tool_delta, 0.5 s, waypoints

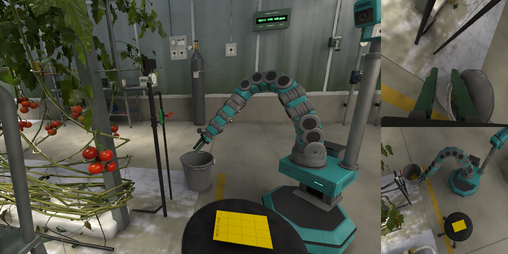R 2 539 1140, -60 78 19, -20 -37 90, 24. Camera 1010, -2 32 95, 100 6 0

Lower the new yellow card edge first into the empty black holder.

R618361425490504474500
